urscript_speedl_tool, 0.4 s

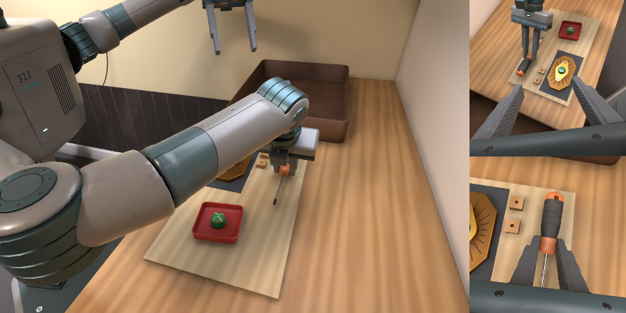R 109 418 536, 17 86 49, 95 0 -32, 26. L -2 190 737, 13 76 -63, -98 0 -21, 81. Base. Camera 1256, -1 58 81, 100 2 0

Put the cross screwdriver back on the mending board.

speedl(in_tool([0.001, 0.000, -0.001, 0.00, 0.00, 0.00]), a=5) # right
rq_move(255) # right
speedl(in_tool([0.001, 0.002, 0.001, 0.00, 0.00, 0.00]), a=5) # left
rq_move(94) # left
set_base([0.000, 0.000, 0.000])
